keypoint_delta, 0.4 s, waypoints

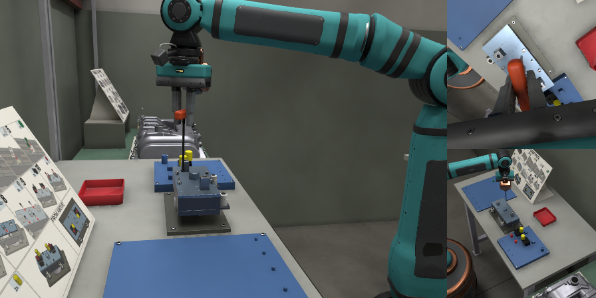R -85 122 785, 0 100 0, -97 0 25, 17. Camera 1241, 1 23 97, 100 -3 0

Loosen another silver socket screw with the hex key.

R492499498478500495524500506
